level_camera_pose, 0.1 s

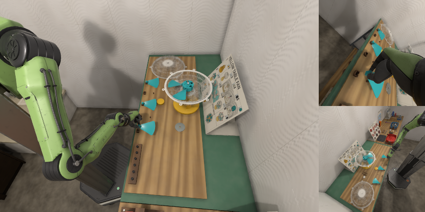R -178 809 487, 33 94 -10, 16 5 99, 1, tips 15 36 124, 16 58 125, 7 45 63, -10 44 56. Base. Camera 887, -5 79 61, 100 7 0
R455702372533594490516505599001t500500500i500500500m500500500r500500500 B500500500

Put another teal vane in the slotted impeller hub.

R464696374537591481523511597000t503526488i506473487
